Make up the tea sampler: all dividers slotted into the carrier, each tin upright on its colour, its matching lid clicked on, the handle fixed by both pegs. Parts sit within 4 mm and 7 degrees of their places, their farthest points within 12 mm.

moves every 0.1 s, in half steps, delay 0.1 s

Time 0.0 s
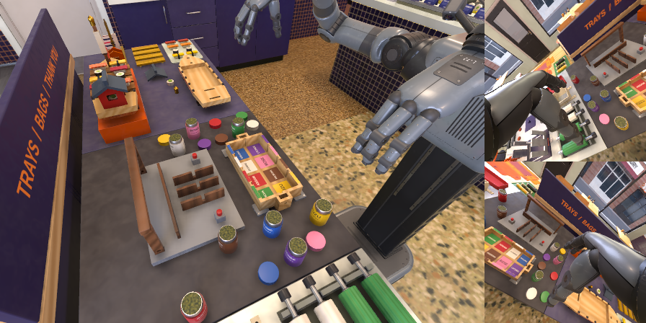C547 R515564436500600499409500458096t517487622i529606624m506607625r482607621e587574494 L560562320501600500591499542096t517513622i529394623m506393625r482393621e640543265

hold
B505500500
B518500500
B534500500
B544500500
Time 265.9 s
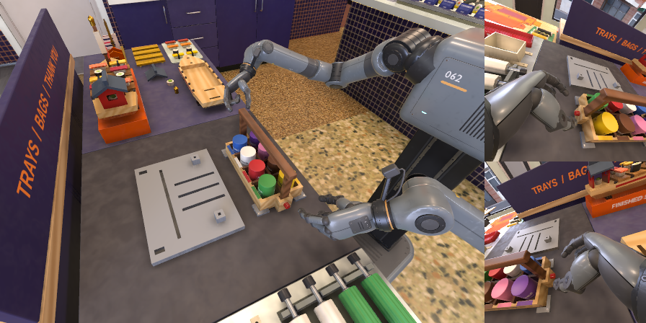C547 R499626438521561423402517487031t517514624i526579625m506544575r487540566e600616481 L547626332462558572579481558031t516486624i527421625m506456575r487460567e669624290

hold
hold
hold
hold
hold
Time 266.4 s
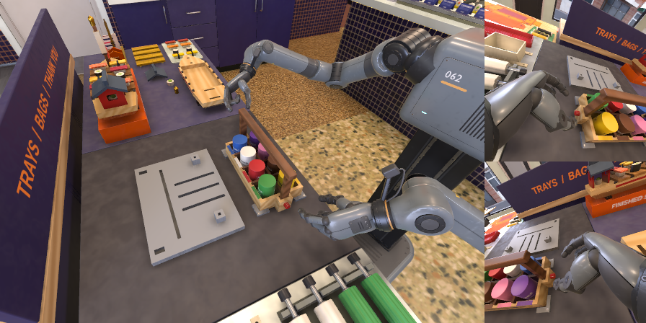C547 R499626438521561423402517487031t517514624i526579625m506544575r487540566e600616481 L547627332462558572579481558031t516486624i527421625m506456575r487460567e669624290

done
